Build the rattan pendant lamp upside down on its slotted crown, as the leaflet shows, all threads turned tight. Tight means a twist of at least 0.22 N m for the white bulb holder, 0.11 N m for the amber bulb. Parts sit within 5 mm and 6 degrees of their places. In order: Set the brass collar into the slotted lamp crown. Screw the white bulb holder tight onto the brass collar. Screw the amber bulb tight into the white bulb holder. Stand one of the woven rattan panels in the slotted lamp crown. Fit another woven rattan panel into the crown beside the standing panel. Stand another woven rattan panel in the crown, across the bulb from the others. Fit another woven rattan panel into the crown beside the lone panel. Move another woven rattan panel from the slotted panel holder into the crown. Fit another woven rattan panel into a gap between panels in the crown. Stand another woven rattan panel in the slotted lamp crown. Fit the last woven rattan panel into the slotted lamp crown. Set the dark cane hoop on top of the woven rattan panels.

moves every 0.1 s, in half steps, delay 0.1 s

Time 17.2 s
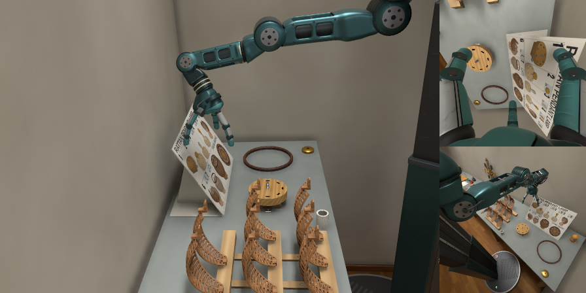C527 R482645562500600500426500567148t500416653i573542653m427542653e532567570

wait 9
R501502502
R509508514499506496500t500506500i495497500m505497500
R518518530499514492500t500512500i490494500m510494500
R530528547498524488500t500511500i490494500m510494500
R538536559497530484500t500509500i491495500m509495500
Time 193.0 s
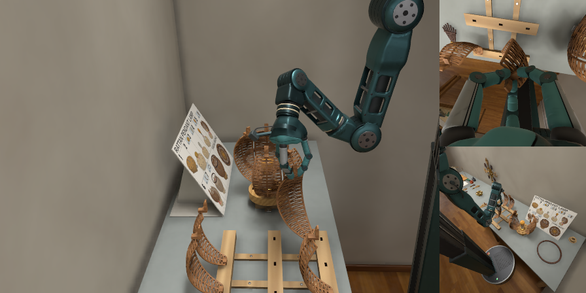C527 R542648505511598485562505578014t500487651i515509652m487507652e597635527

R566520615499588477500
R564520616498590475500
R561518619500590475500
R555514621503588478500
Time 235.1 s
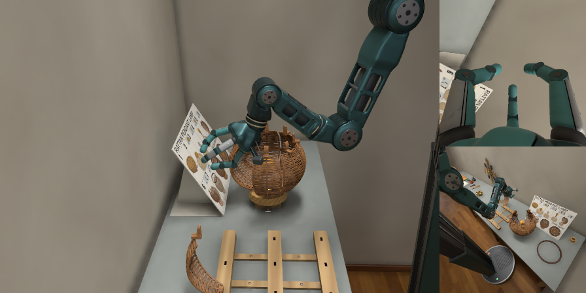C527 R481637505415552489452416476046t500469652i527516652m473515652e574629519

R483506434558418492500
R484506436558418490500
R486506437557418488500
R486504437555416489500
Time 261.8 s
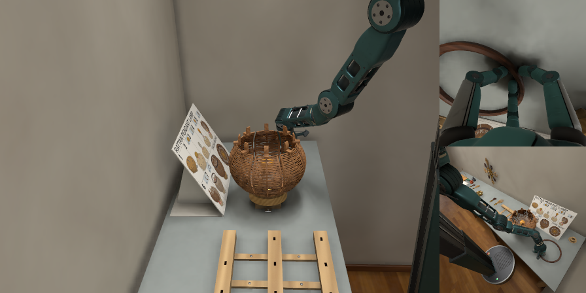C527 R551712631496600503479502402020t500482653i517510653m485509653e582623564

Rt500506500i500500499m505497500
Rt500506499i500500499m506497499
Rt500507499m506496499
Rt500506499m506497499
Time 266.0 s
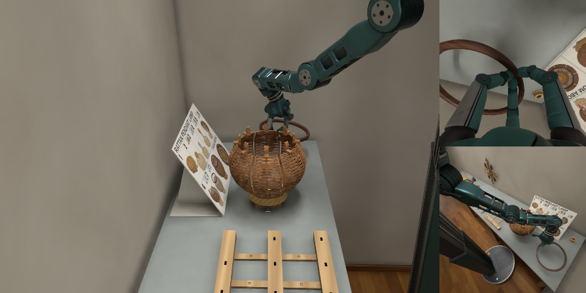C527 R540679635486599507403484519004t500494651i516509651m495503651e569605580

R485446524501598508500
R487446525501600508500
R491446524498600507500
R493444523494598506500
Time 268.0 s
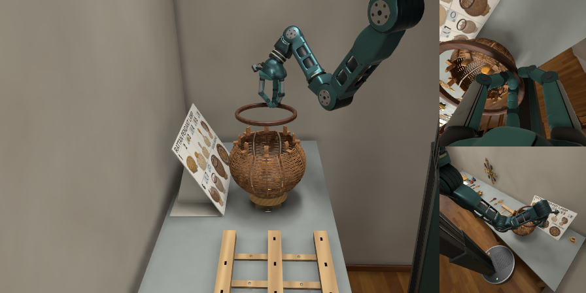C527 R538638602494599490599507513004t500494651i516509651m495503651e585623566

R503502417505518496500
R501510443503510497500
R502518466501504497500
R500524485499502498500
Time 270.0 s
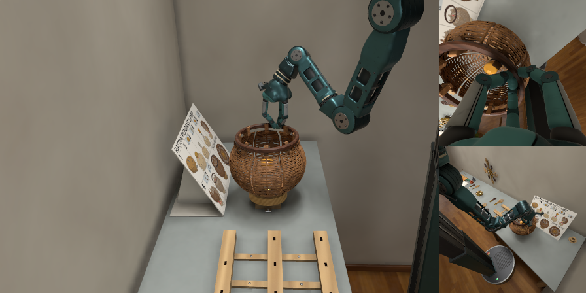C527 R539651588496600493600504504004t500494651i516509651m495503651e591631549

hold
R500502500
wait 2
Rt500523483
Rt500516488i475485484m521488482
Rt500502497i487492495m505497495
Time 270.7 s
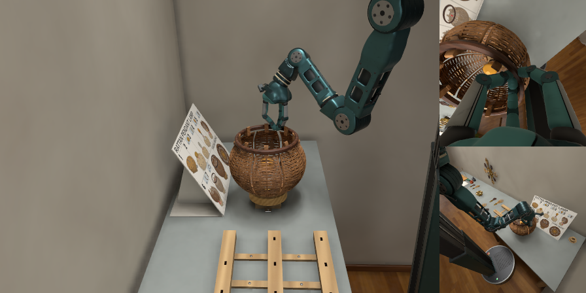C527 R539652588496600494600504504004t500493651i516509651m495503651e591631548

Rt500493501i496498501m493504501
Rt500491502i497498501m492505502
Rt500492502i496498500m491505502
Rt500494501i495497499m492505502
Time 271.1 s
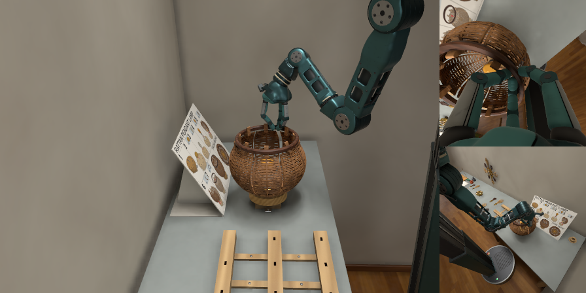C527 R539651589496600494600504504014t500486652i517510654m490506651e591631549

R499500498t500496501i494497499m492504502
R501498497i494496498m492504503
R503494495i493496498m493504503
R503488495
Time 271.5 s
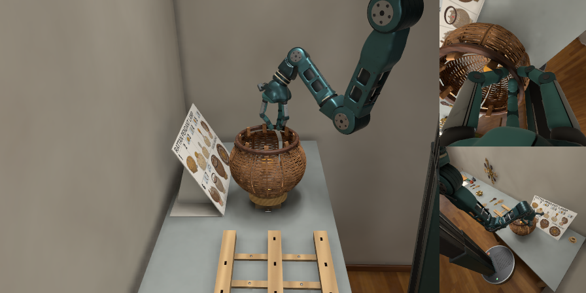C527 R539651589496600494600504504017t500482653i515509654m487507652e591631549

R501480497i493496497m494504502
R501474497t500497500i496498497m492505502
R500466500t500491499i502501496m489507500
R501462502t500484499i509505497m484509499
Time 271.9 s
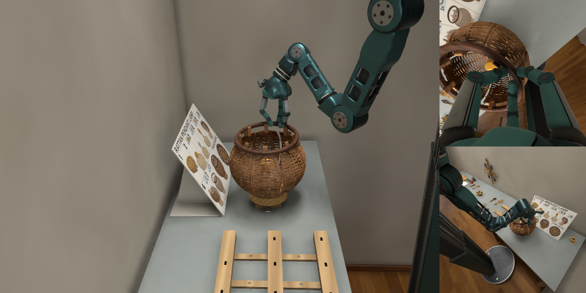C527 R539647588496600493600504504022t500480653i514508653m481511654e590630550

R507460510500504500500t500479498i516509497m481511497
R519464521500508500500t500485499i518510500m488507498
R541470544500518500500t500494500i512507502m497502500
R560474563500526500500t500501501m502499501
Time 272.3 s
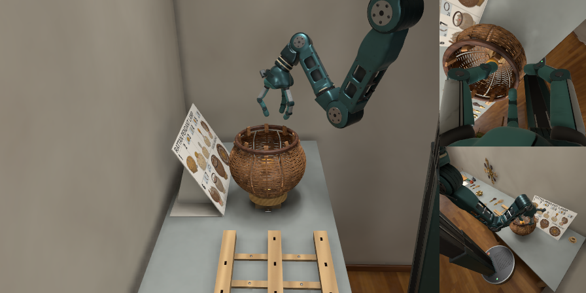C527 R542639591496600494600504500061t500460651i530517650m463521652e588628555

R566480569500528500500m503498501
R561484565499526498500
R546490551499522498500
R530492535500514500500
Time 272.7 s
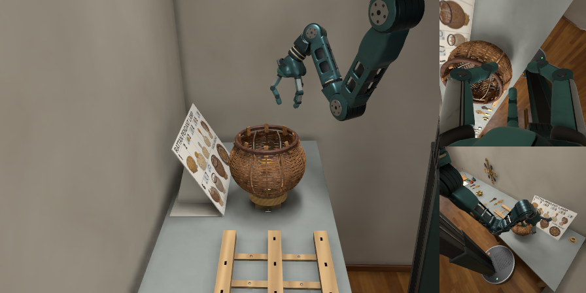C527 R555634607495600494597504478061t500462652i533519652m466519653e592626564

R516496516502506499500
R504498505502502499500
hold
R499500498
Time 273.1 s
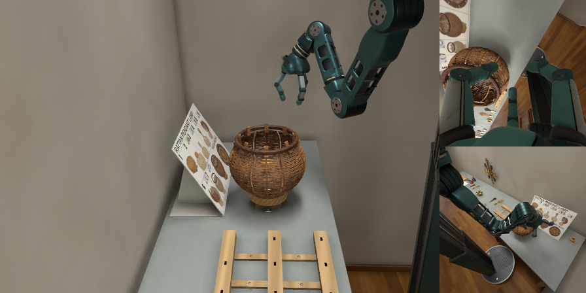C527 R557634609494600495597504475060t500462652i533519652m466519653e593625565

hold
hold
hold
hold
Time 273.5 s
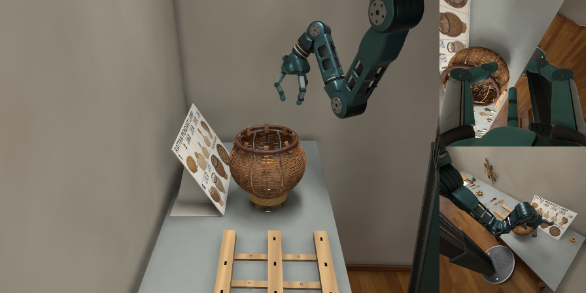C527 R557634609495600495597504475060t500462652i533519652m466519653e593625565

hold
hold
hold
hold
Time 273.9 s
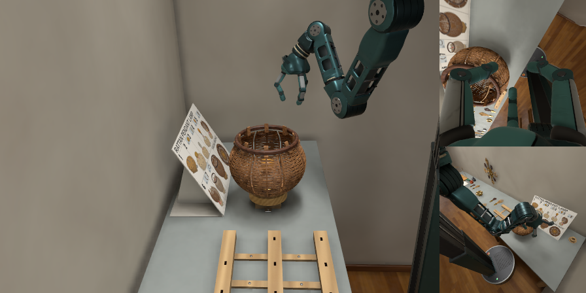C527 R557634609495600495597504475060t500462652i533519652m466519653e593625565

done
